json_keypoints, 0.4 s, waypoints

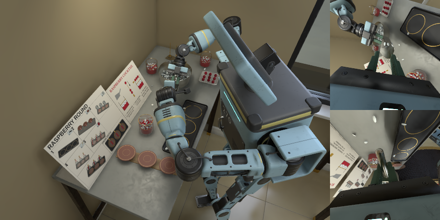R 256 -404 1027, 35 58 -74, -91 41 -11, 15. L 304 -268 1135, -29 -76 -58, 16 56 -82, 32. Base. Camera 529 609 1970, -15 -66 -74, -98 20 1
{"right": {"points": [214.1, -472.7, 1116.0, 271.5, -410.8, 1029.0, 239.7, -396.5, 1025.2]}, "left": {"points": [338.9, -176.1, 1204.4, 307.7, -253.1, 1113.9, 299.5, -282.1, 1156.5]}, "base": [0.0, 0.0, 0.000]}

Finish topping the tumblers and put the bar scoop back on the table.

{"right": {"points": [213.9, -472.8, 1116.4, 264.5, -407.7, 1028.6, 246.4, -399.6, 1026.5]}, "left": {"points": [330.5, -166.7, 1164.4, 289.5, -248.6, 1082.6, 297.0, -278.2, 1125.1]}, "base": [0.0, 0.1, 0.000]}
